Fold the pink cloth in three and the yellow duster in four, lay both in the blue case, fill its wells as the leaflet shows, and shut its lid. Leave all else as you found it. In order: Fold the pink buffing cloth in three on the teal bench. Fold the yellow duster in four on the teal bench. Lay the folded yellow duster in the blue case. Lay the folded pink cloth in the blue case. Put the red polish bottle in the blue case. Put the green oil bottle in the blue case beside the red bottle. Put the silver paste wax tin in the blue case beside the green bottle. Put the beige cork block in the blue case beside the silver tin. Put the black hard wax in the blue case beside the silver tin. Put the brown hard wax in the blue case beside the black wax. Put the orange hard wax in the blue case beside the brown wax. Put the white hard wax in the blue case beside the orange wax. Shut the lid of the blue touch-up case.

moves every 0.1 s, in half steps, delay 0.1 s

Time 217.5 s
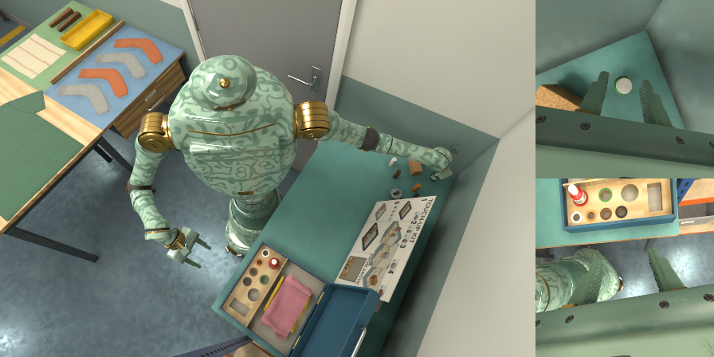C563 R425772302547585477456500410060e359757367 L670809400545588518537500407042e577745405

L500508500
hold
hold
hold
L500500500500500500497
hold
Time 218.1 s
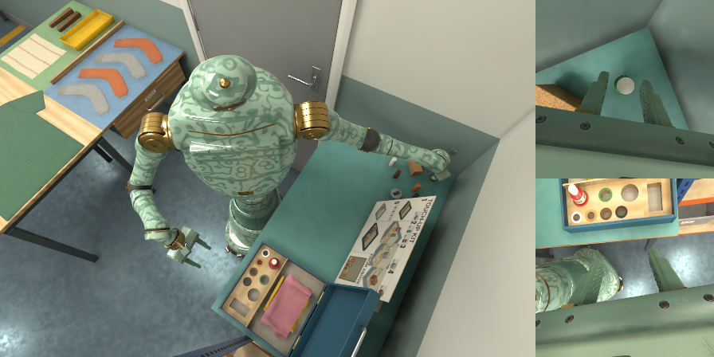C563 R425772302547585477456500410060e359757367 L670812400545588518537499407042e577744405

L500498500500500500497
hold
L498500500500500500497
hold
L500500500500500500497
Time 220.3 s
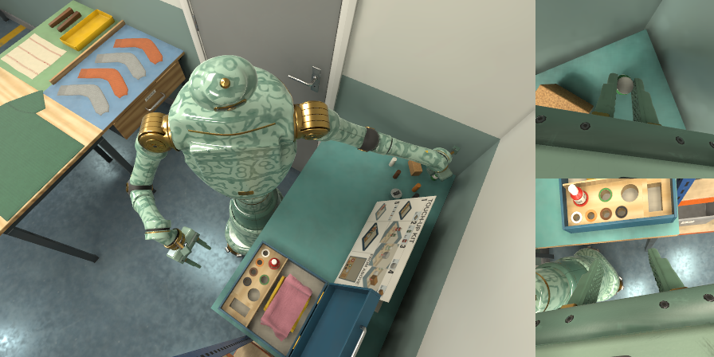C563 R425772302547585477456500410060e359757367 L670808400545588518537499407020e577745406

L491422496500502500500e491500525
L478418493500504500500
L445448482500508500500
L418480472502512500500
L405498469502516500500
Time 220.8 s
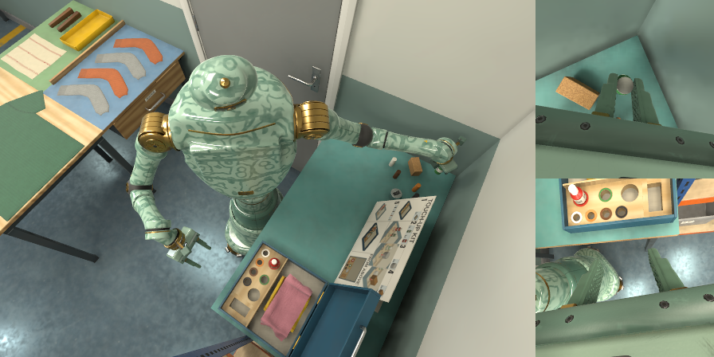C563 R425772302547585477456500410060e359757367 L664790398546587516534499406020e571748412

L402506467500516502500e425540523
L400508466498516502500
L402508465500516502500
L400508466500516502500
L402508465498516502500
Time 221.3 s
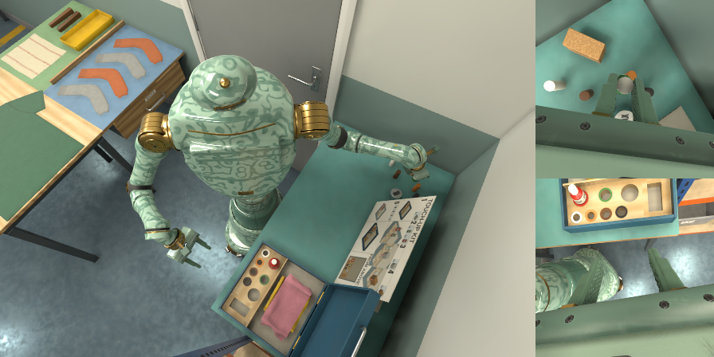C563 R425772302547585477456500410060e359757367 L638790389548587510520500402020e550759418

L401508463498518500500e428512519
L402508459500520500500e431508520
L405508452500524502500e438504516
L409508445500528502500
L419508441500532502500
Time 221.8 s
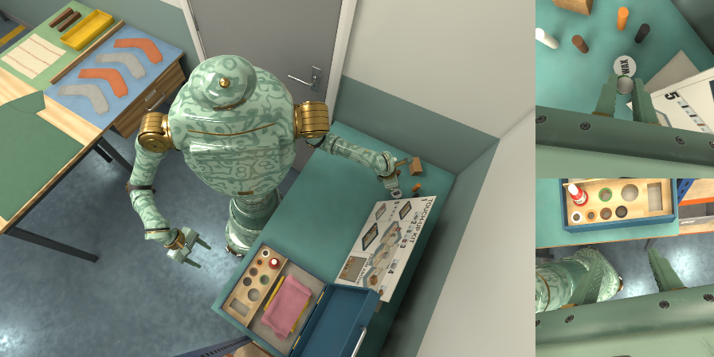C563 R425772302547585477456500410060e359757367 L611791379549587501502500400020e531763422

L424508437500536502500
L432506438498536500500
L439506438498536500500
L442506437500536502500
L442504437500536502500
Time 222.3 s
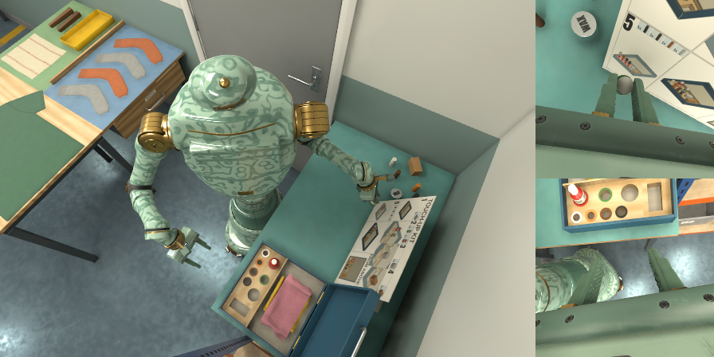C563 R425772302547585477456500410060e360757367 L592793362547587486470500405020e522762425

L442504437500536500500e508500500
L441504440500534500500e510500500
L439502440498534502500
L442502446498532502500
L463500465500520500500
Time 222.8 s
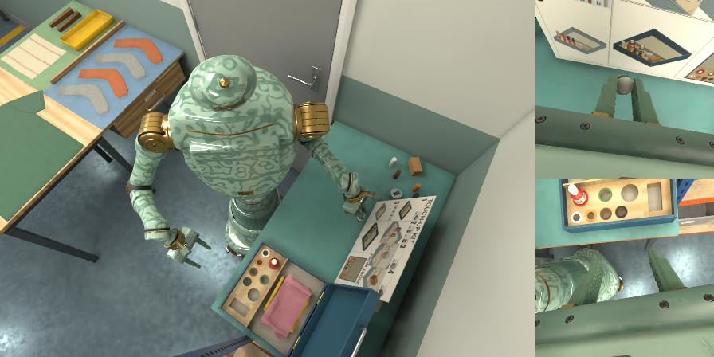C563 R425772302547585477456500410060e359757367 L576794345539588472441501420020e524762424

L489500488500508500500
L500500500
hold
L495498497500502500500
L472498476500514500500
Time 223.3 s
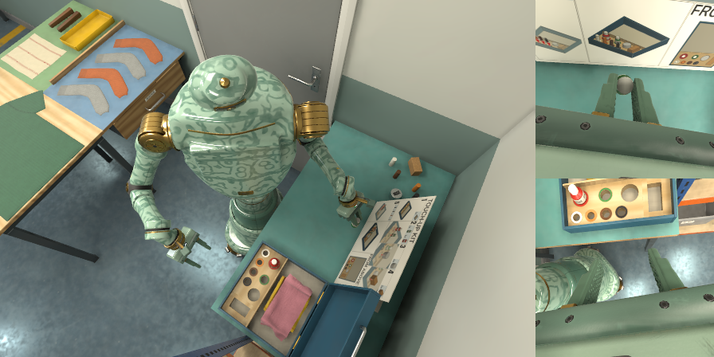C563 R425772302547585477456500410060e359757367 L571794341536588468433500426020e524763423

L445500455500528500500
L430500446500534500500
L425498443500534500500
L422496446500534500500
L418494449500536502500e505510470
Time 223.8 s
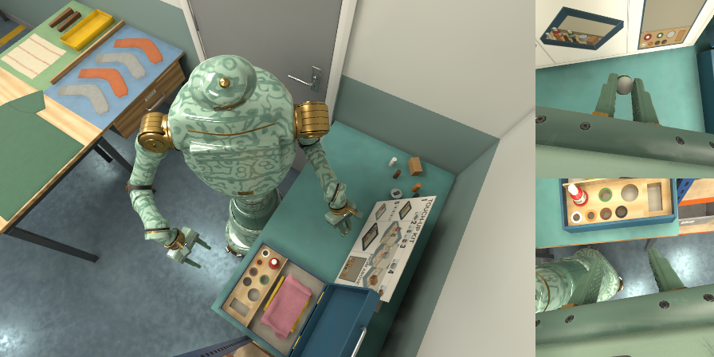C563 R425772302547585477456500410060e360757367 L557794330528588461418501443020e525765419

L415492450500536502500e505512466
L411492451500534500500e497512462
L407490452500534500500
L405488452500536502500
L405490454500534502500
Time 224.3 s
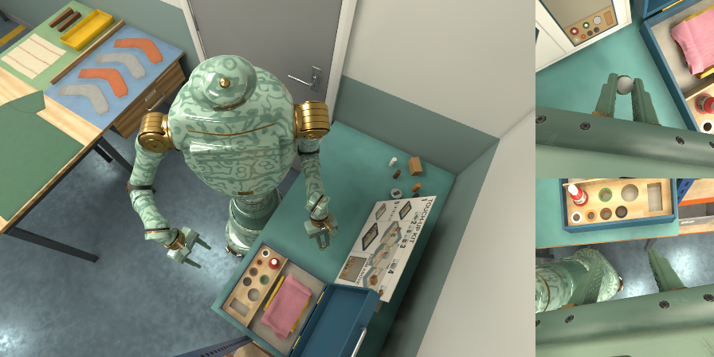C563 R425772302547585477456500410060e359757367 L533792315514588454404501473020e524768409

L405490452498534502500
L405490452498534500500
L405488454500534500500
L405488454500534502500
L405490454500534502500e481500437
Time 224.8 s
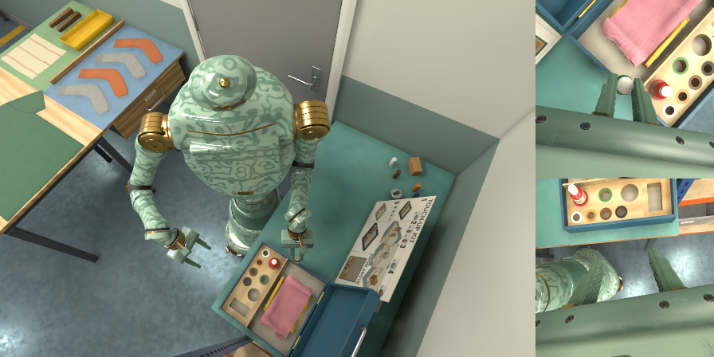C563 R425772302547585477456500410060e359757367 L506789302498588452400501506020e518770394

L408490456500534500500e483496436
L408492456500534500500e493492432
L415506460500532502500e500492438
L428524465500526502500e503492452
L458542479500516502500
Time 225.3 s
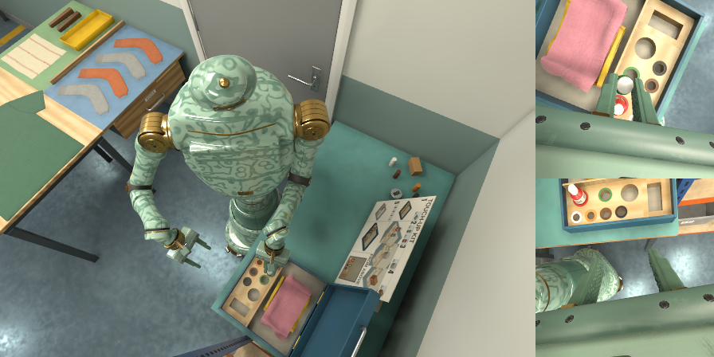C563 R425772302547585477456500410060e360757367 L481788290483588456407501537020e514769377

L487552495
L500550502
L504542501
L502532500
L502524502
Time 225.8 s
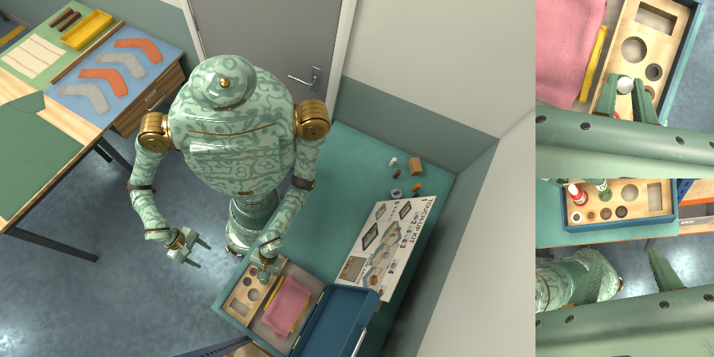C563 R425772302547585477456500410060e359757367 L475800287480588457410500543020e518768374

L500514502
hold
hold
hold
L500498502
L501498504
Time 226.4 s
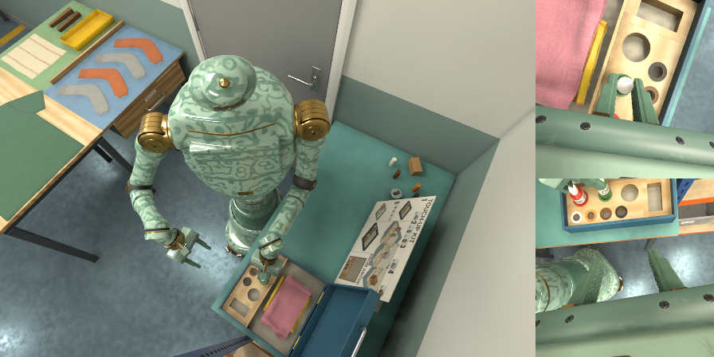C563 R425772302547585477456500410060e359757367 L475804287480588457410500543020e519769375

L499502504
L500504502
L500506500
L500506500
hold
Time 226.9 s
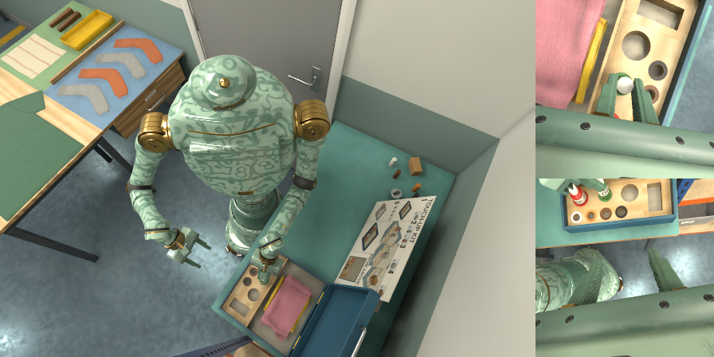C563 R425772302547585477456500410060e359757367 L475805288479588457410500543020e519769375

hold
hold
L500504500
L500510500
L500510502
L500510502
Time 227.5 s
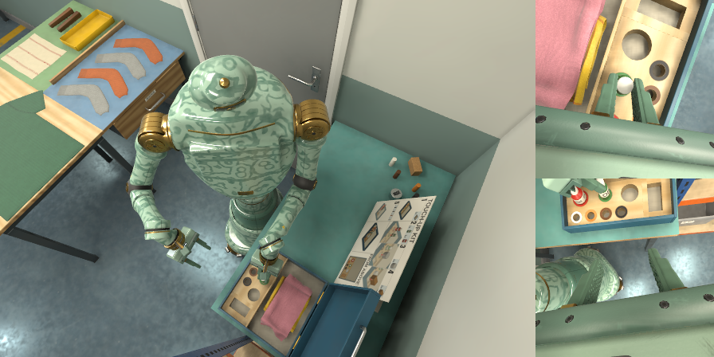C563 R425772302547585477456500410060e359757367 L475807288480588457410500543020e519769375

L500510500
L500510500
hold
hold
hold
L500500500500500500540
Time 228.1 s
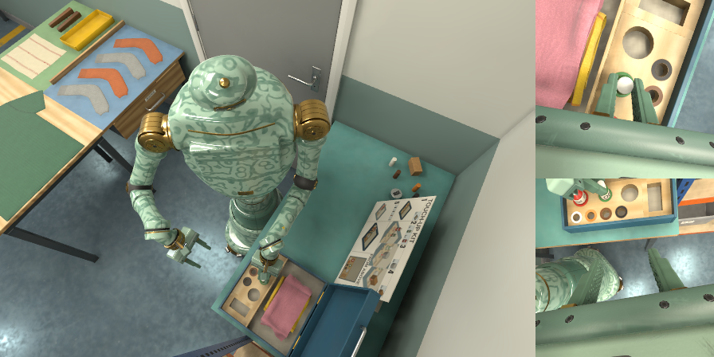C563 R425772302547585477456500410060e359757367 L475809288480588457410500543020e520769375

L500500500500500500540
L500500500500500500528
hold
hold
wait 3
L500482502
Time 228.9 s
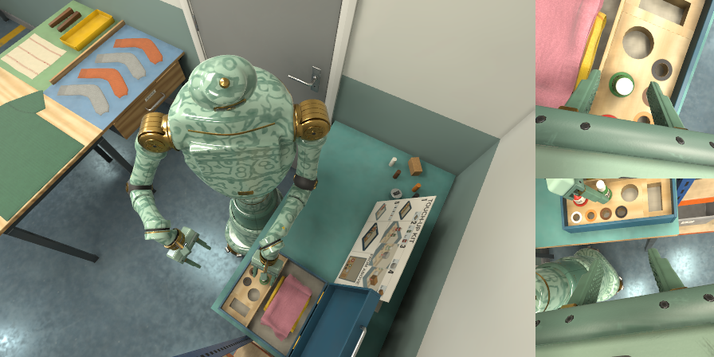C563 R425772302547585477456500410060e359757367 L475809288480588457410500543062e520769375

L502464502
L512452506500498500500
L527450512500496500500
L553466527500494500500
L579486539502490498500
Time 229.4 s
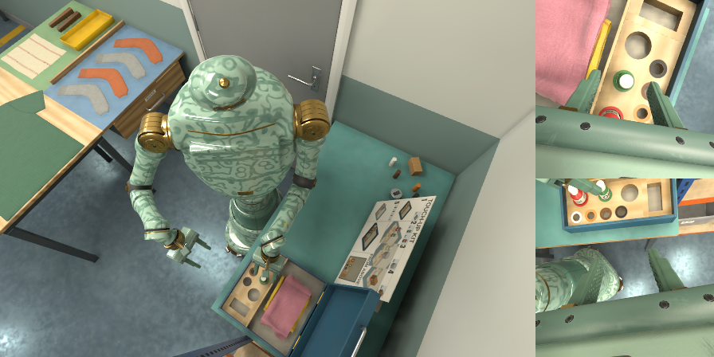C563 R424772302547585477456500410060e359757367 L478800289480588457409500542062e519769377

L591498547502488498500
L593500546502488500500
L595502546502488500500
L597502547502488500500
L597502547502488500500
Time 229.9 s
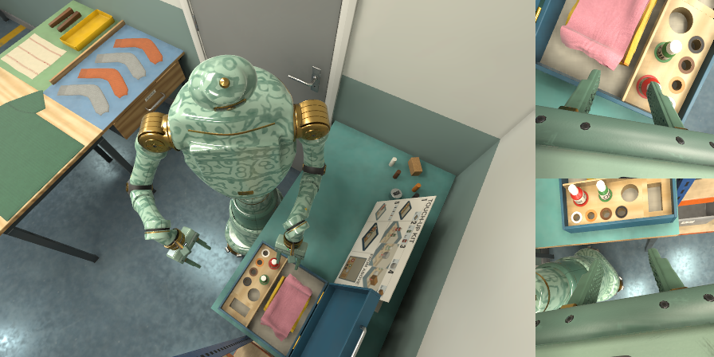C563 R425772302547585477456500410060e360757367 L502798301485589456405500533062e531770392

L595500546502488500500
L593500546502488498500
L593502546502488498500
L593502546502486500500
L593500546502486500500
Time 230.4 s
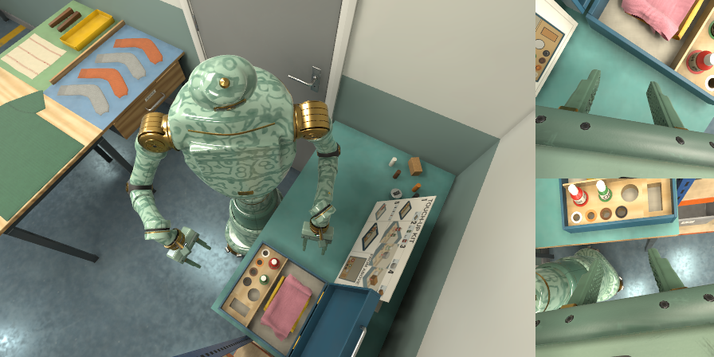C563 R425772302547585477456500410060e360757367 L528798314491589456402501522062e546764408

L592500551502488500500
L590500553502488500500
L589500556502486500500
L587498558502486500500e517460556
L584498561504486499500e506462554
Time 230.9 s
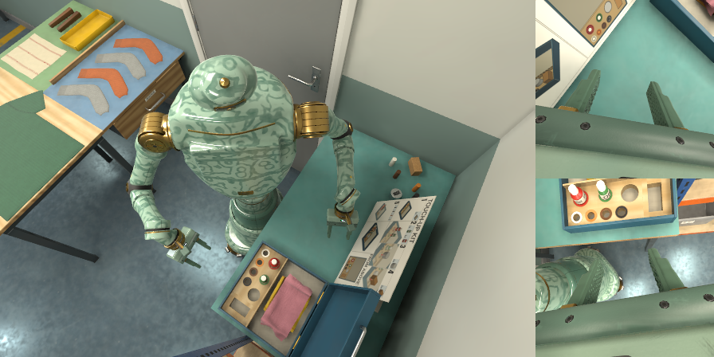C563 R425772302547585477456500410060e360757367 L553798328496590456400500509062e557753424

L582498563504486499500
L579498568502486498500
R500500500 L578498570502484498500
L574496573502484500500
L573496576502484500500e487464542
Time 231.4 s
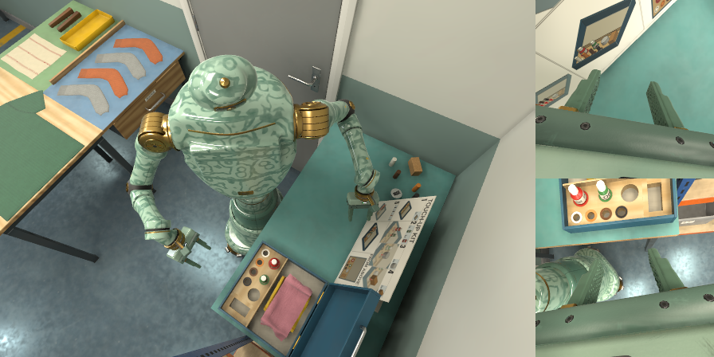C563 R425772302547585477456500410060e360757367 L576797346502591458400501495062e558741439

L573496576502484500500e471484533
L573494576504484499500e464500521
L575494575504484499500e463512510
L576496571502482500500e479506507
L582498561502482502500e502496502
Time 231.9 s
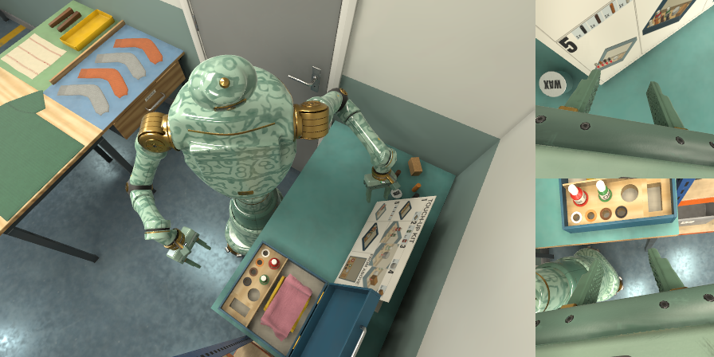C563 R425772302547585477456500410060e359757367 L596796367508592461402500481062e551737447

L588496552504480501500e513510485
L592504532504480499500e524520470
L583516512504482499500e535516465
L556532502502488500500
L527546500502494500500
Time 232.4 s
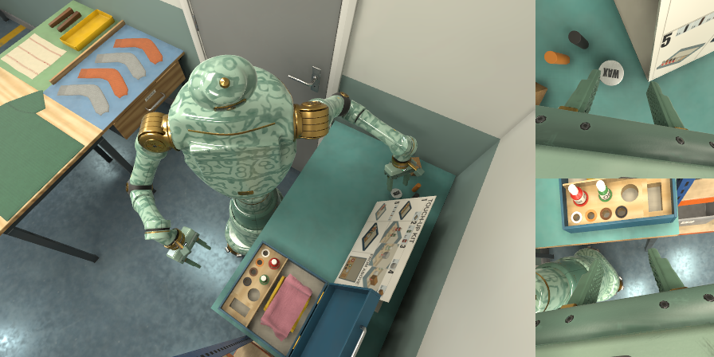C563 R425772302547585477456500410060e359757367 L619797379514593465407500464062e556739442

L508546500
L502534500500498498500
L498520498
hold
hold
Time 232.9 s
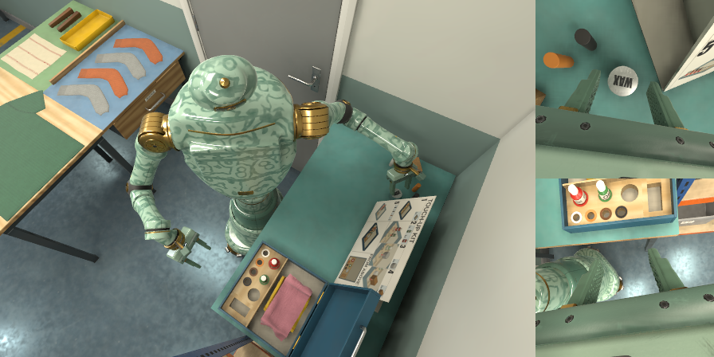C563 R425772302547585477456500410060e359757367 L623807379515593465408500461062e556743438

hold
hold
L502518500
L502536500
L502540500
L502536500
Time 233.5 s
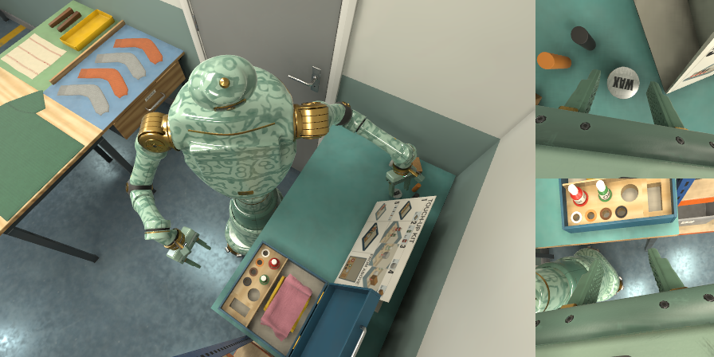C563 R425772302547585477456500410060e359757367 L623811378515593465408500461062e556745436

L502528500
L500522500
L500512500
hold
hold
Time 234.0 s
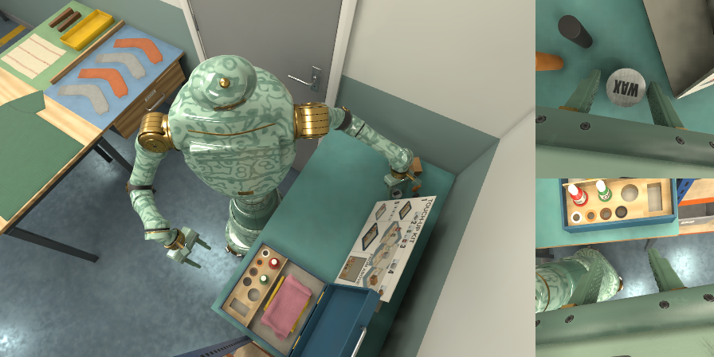C563 R425772302547585477456500410060e359757367 L623818378515593466408500461062e555748433

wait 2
L500500502500500500497
hold
L498500500500500500497
hold
L500498500500500500497
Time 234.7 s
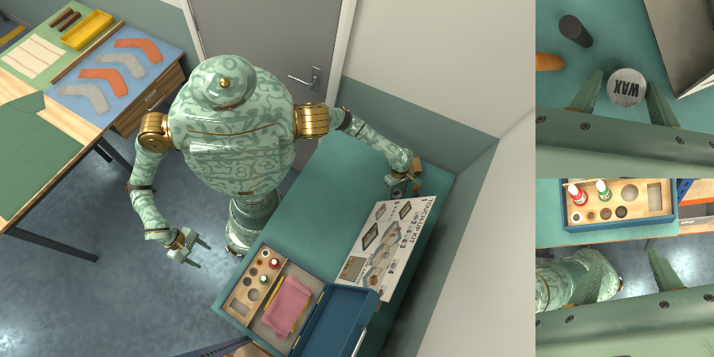C563 R425772302547585477456500410060e359757367 L623818378515593466408500461056e555748433

hold
L500500500500500500497
L500500500
L500500500500500500497
hold
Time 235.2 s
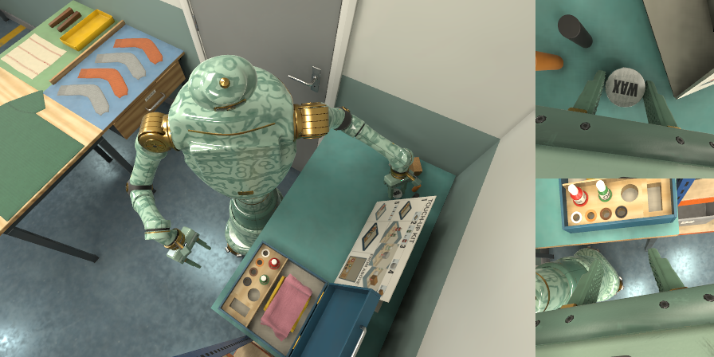C563 R425772302547585477456500410060e359757367 L623818378515593466408500461050e555748433

L500500500500500500497
hold
L500500500500500500497
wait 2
L500482500
L500464500e499490513
L498448500e502484518
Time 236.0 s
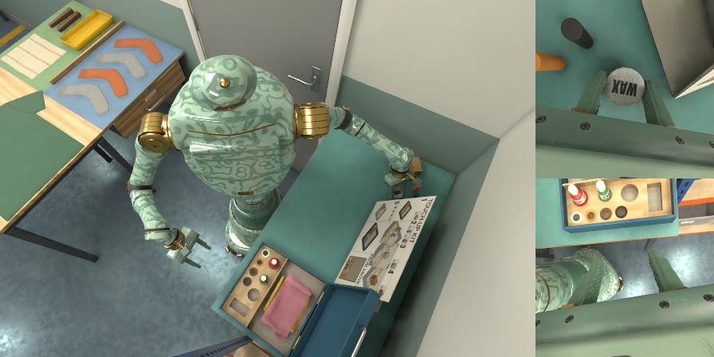C563 R425772302547585477456500410060e359757367 L623816378515593466408500461047e556747434

L496438501e503478524
L485428499500504500500
L467428497500508500500
L437456492500516500500
L412486483500522500500
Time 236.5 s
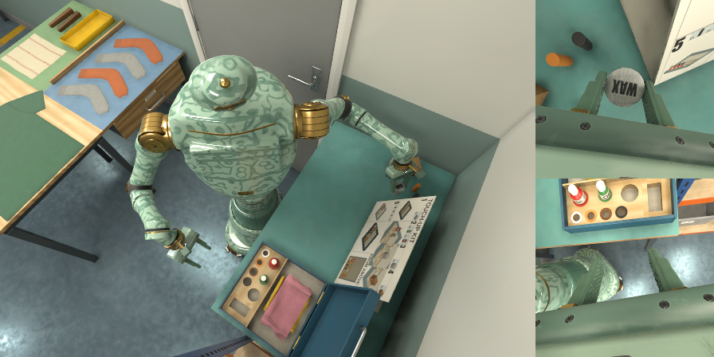C563 R425772302547585477456500410060e359757367 L618798378514593465406501465047e555740441

L406502466500524502500e464508512
L410506449500522502500
L419508434500520500500
L424506427498520500500
L428504426498518502500e506526472
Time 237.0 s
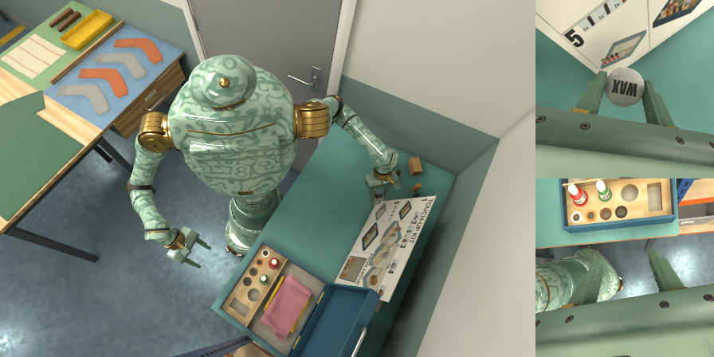C563 R425772302547585477456500410060e360757367 L594799365507593464401501484047e548742444

L428504426500518502500e508528465
L430504426500518500500e510528463
L430502428500518500500e511528458
L427502431500516502500e508530455
L425500431498516500500
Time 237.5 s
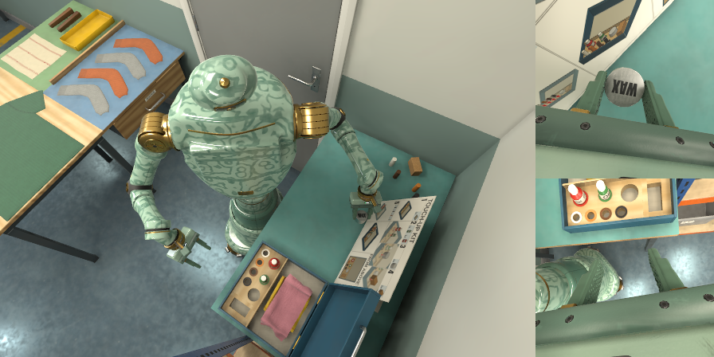C563 R425772302547585477456500410060e360757367 L575800345500593463400501501047e550750434

L423498434498516500500
L422498436500516500500
L420498438500516500500e494534440
L418496439500514502500e486534438
L417494441500512502500e481532437
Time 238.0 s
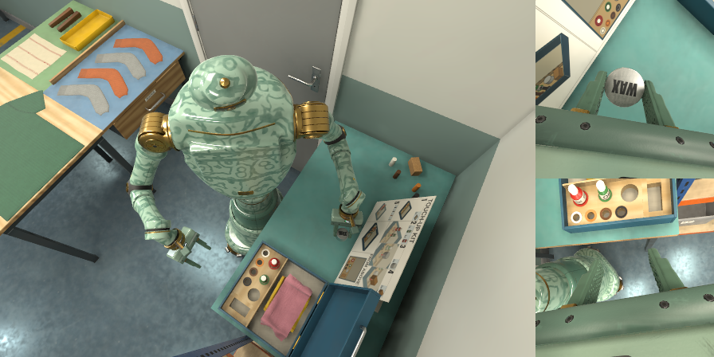C563 R425772302547585477456500410060e360757367 L553800327495593463401501516047e550758420

L416492446500512500500e477528437
L414492448500512500500e471528437
L414492448500512500500e465524436
L412490448498512502500e459522436
L412490448498512502500
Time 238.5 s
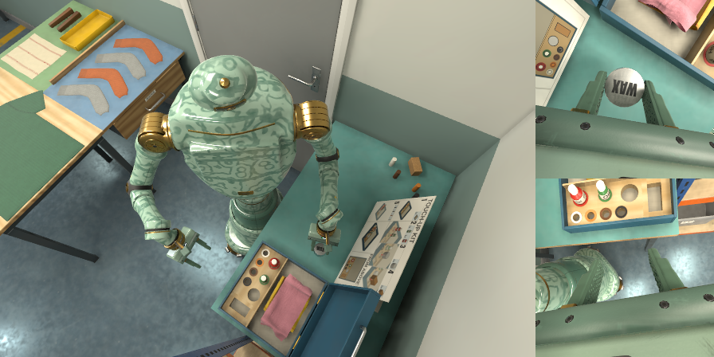C563 R425772302547585477456500410060e359757367 L529798311491593465404501527047e543766402

L413490450500512500500
L413490450500512500500
L412490448500512500500
L412490448500512500500
L415492450498510502500
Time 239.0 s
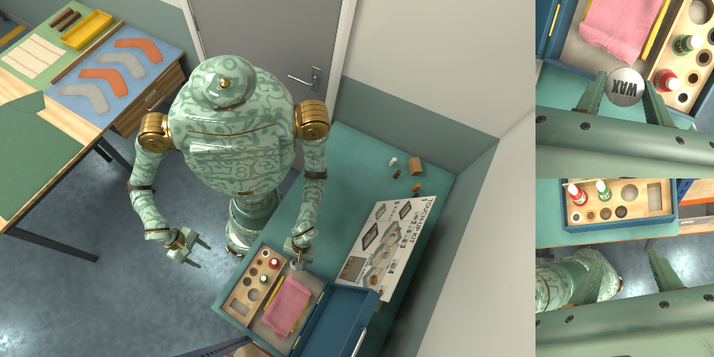C563 R425772302547585477456500410060e359757367 L505796297487593466407501538047e530769384

L415492450498510502500
L413490450500512500500
L413490450500512500500
L415490450498512500500
L415494450498510502500
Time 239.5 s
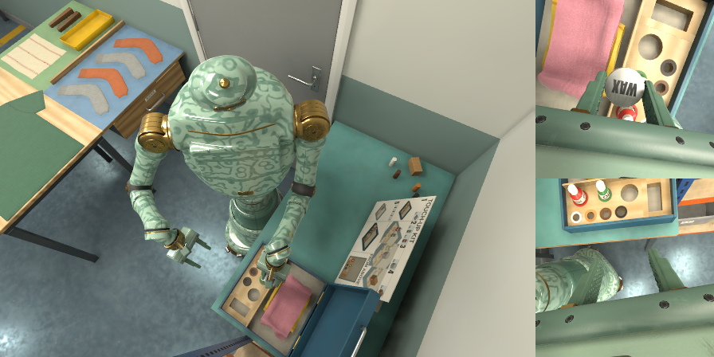C563 R425772302547585477456500410060e359757367 L481794283483593468412501548047e517766366

L424510456500510502500
L439528465500508500500
L466546479498504500500
L488554492
L502550502
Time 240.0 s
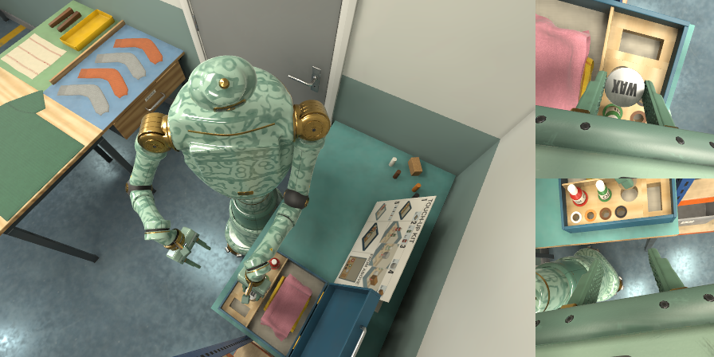C563 R424772302547585477456500410060e359757367 L465801273481593469416501554047e510760354

L505540503
L502532502
L500524502
L500512502
hold
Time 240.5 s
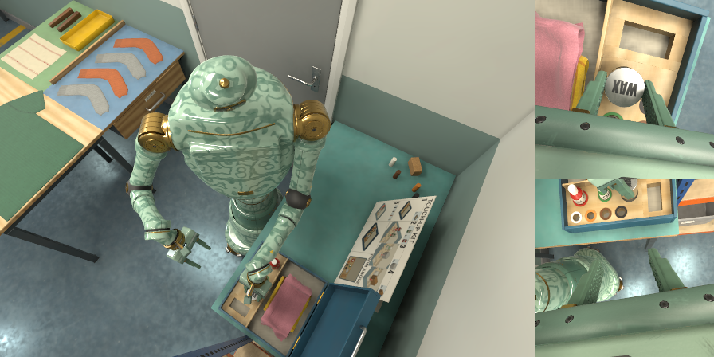C563 R425772302547585477456500410060e359757367 L465810274481593469416501554047e511761354

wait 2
L500500500
L498502500
L498502500
L498504500
L500506500
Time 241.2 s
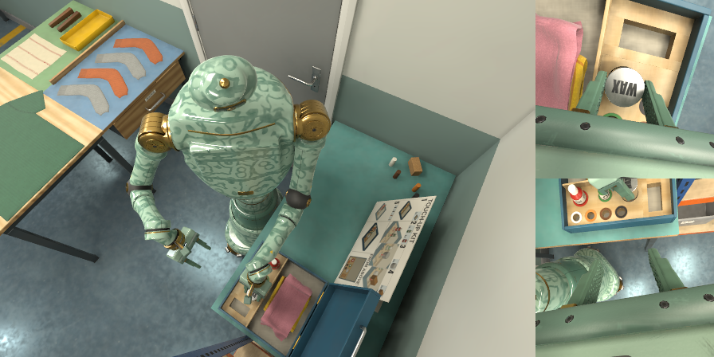C563 R425772302547585477456500410060e359757367 L465811274481593469416501554047e511761354

L500508500
hold
hold
hold
L500504502
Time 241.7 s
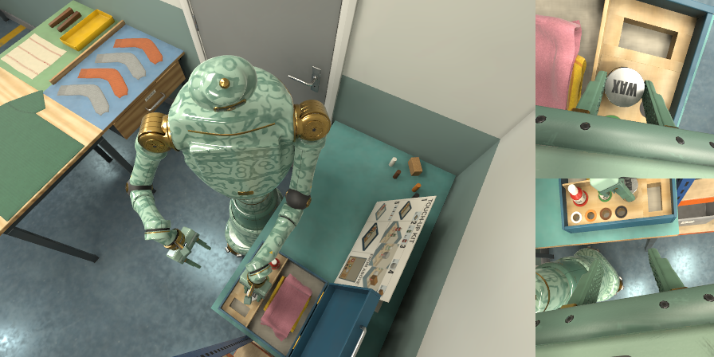C563 R425772302547585477456500410060e359757367 L465813274481593469416501554047e511761354

L500508502
L500508500
L500508500
L500508500
L500508502
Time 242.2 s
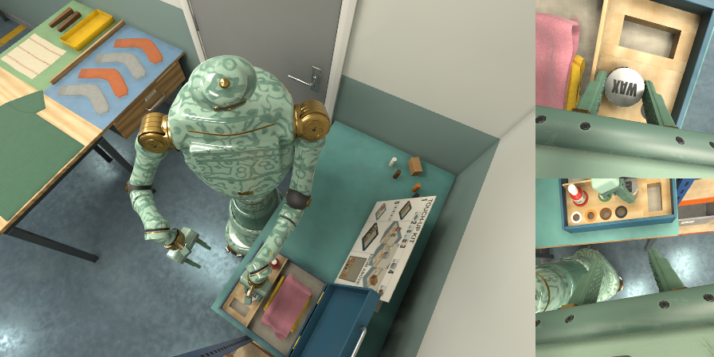C563 R425772302547585477456500410060e359757367 L465815274481593469416501554047e512761354

L500504500
hold
hold
L500500502500500500506
hold
hold
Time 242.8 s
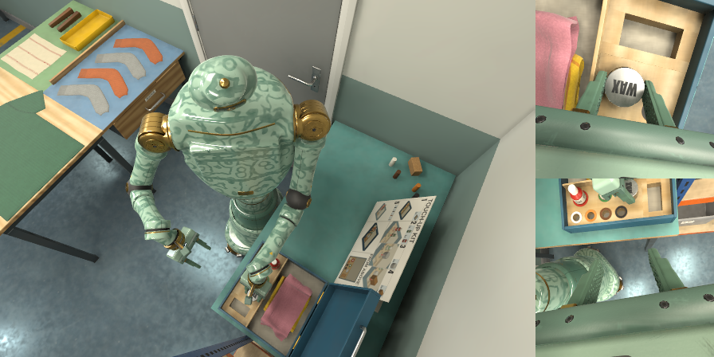C563 R425772302547585477456500410060e359757367 L465816274481593468416501554053e512761354

hold
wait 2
L500488500
L500474500
L500464500
L500460500
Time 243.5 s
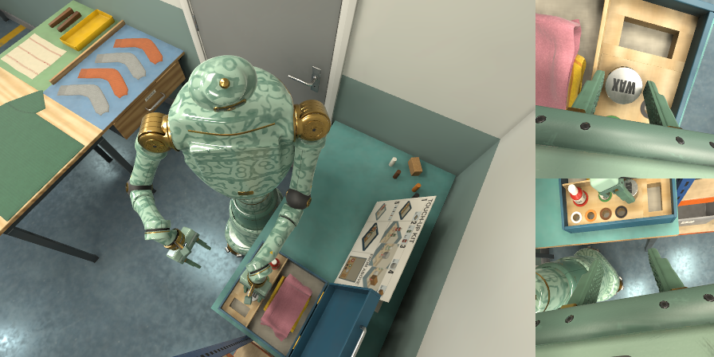C563 R425772302547585477456500410060e359757367 L465812274481593468416501554053e512761354

L498452500
L498448500
L500466500
hold
hold
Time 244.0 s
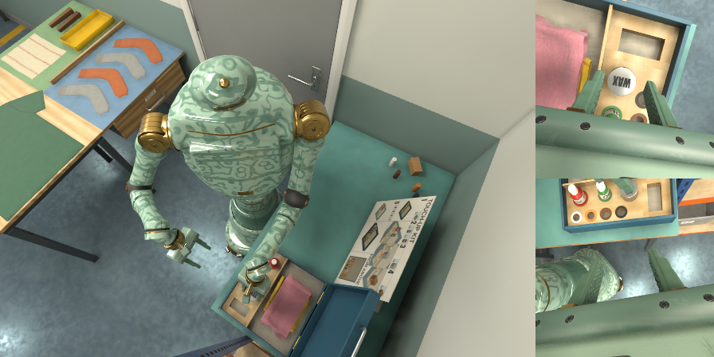C563 R425772302547585477456500410060e359757367 L465802274481593468416501554053e510761354

hold
L529486518500500500535
L560474538500498500500
L579474548500494500500
L585482550500488500500
L588490552498480500500e543522564
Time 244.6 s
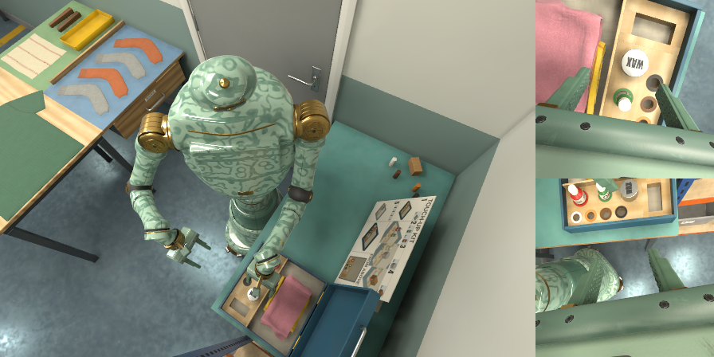C563 R425772302547585477456500410060e359757367 L475798280481593468414501552088e515765361

L588498552498474500500
L592502553498470500500
L592502553498470500500
L592502553496470501500
L592504553496470501500
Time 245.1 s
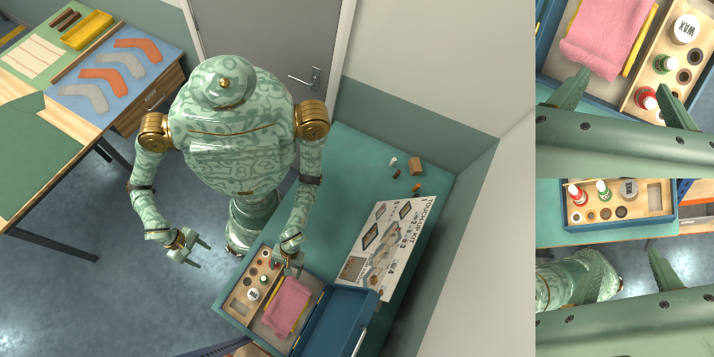C563 R425772302547585477456500410060e360757367 L499797294488592462405500530088e526769380

L590504553498470500500
L590502551498470498500
L590502551498470498500
L590502551498472500500
L590502553496472501500
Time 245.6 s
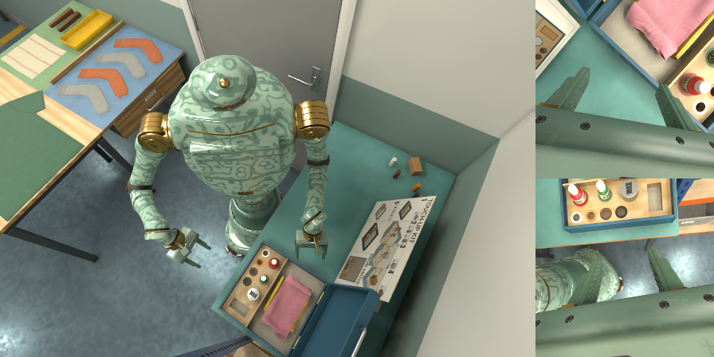C563 R425772302547585477456500410060e360757367 L524797308499591458400500502088e535768400

L590502553496470499500
L589502556498468498500
L587500556498468498500
L585500558497468497500
L584500561497468497500
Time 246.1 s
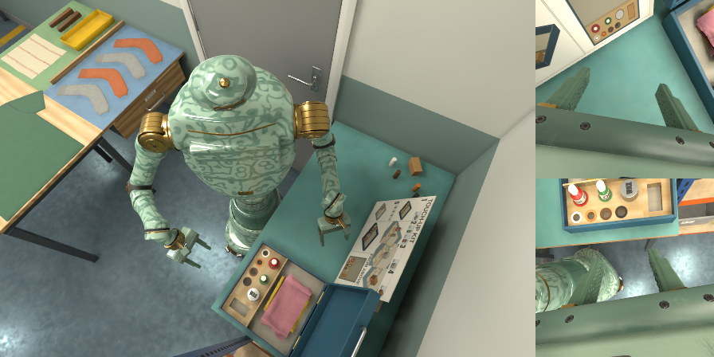C563 R425772302547585477456500410060e359757367 L549798323512589457404500474088e540762418

L580500564498466498500
L576498565496464499500
L573496565497466497500
L570496564497466497500
L568496564497466497500
